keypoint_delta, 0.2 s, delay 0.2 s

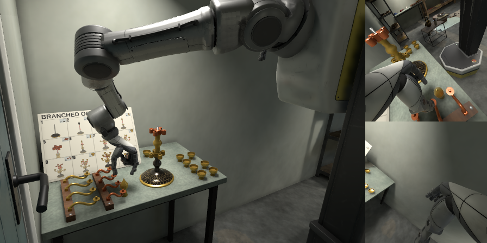R 441 -4 1169, 6 100 2, -55 2 83, 104, tips 9 -10 133, 25 112 135, 7 113 135, -11 113 131. L -209 452 796, -8 97 -22, -88 -17 -44, 30, tips 13 -19 134, 17 -82 135, 7 -47 80, -11 -43 72. Base. Camera 543, 1 28 96, 100 -5 0

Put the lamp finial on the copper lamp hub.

R500500500500500500500500500r500500500 L502512494504500502494498498t501495500i500505500m500500499r500500500 B500500500
